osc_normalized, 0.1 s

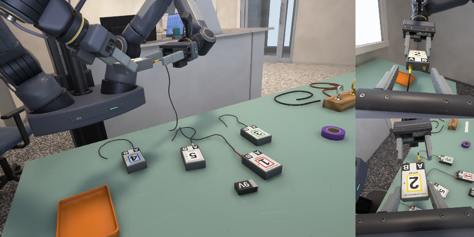R 505 3 279, -15 74 -66, 98 20 0, 54. L 491 103 274, 21 -97 -9, -98 -21 0, 66. Camera 1022 -207 362, -76 52 -40, 59 80 -9

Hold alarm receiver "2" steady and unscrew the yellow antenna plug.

[0.000, 0.000, 0.000, 0.000, 0.000, 0.000, 0.19, 0.019, 0.003, -0.001, -0.032, -0.008, 0.000, 0.52]
